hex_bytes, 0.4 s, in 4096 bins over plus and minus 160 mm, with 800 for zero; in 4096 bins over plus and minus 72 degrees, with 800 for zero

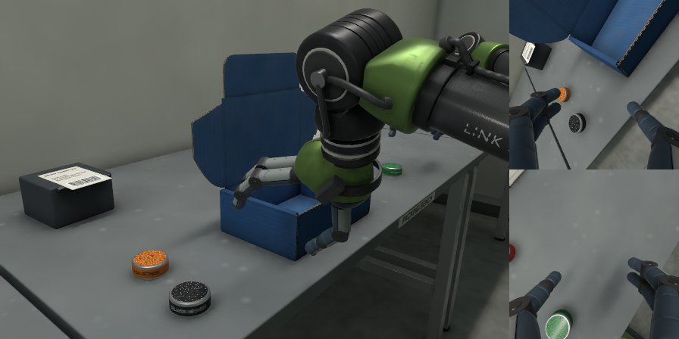R 420 234 1079, 0 90 44, 100 0 -1, 95, tips 0 -57 145, 12 56 147, -12 55 147. L 34 223 493, -49 73 48, 81 59 -8, 95, tips 0 57 146, 12 -55 146, -12 -56 147. Base. Camera 317, 0 30 95, 100 -1 0

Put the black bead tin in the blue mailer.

8008008008008008003DB8008008008008008008008008006BA82B7AD73E70C44A3E2800800800800800800800800800800800800
